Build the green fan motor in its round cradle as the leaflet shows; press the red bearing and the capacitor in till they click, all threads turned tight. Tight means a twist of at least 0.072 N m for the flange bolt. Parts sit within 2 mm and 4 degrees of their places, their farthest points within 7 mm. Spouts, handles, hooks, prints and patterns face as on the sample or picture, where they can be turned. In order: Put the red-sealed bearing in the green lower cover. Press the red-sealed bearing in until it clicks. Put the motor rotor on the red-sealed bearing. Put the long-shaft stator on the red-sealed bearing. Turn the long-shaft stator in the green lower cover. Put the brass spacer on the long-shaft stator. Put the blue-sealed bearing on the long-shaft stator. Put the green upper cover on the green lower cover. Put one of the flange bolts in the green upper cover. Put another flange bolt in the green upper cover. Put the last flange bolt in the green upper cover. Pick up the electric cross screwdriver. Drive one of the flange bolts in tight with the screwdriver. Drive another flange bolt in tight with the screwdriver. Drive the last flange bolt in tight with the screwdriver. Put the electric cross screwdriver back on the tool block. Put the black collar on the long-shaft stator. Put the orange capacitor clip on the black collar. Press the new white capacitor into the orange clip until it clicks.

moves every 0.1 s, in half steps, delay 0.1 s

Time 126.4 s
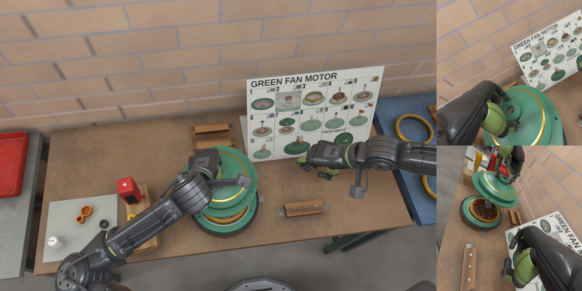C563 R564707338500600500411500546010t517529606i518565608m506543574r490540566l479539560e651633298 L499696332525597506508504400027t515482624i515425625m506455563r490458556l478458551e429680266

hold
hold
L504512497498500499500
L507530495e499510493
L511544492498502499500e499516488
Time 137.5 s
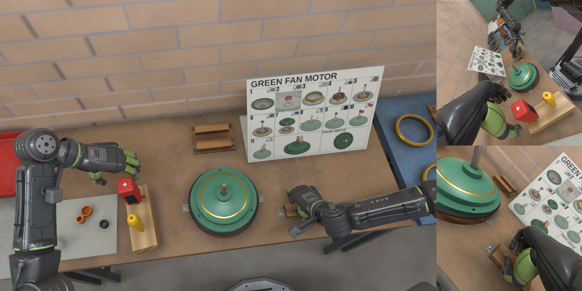C563 R558745324500600500462500593010t517529606i518565608m506543574r490540566l479539560e639667308 L435689326500600500404500474062t515492625i521415626m504415625r488414622l473412610e418665254

R501508498
R502504496
hold
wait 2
Rt500505500i500495500
hold
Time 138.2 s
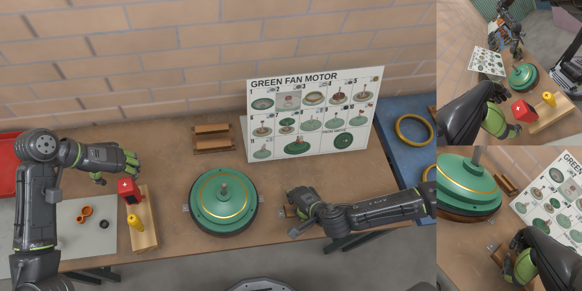C563 R558747324500600500462500593010t517529606i518565608m506543574r490540566l479539560e638668307 L435689326500600500404500474062t515492625i521415626m504415625r488414622l473412610e418665254

Ri500495500
Ri501495500
Ri500495500
Rt500497500i500495500
Rt500496500i500495500
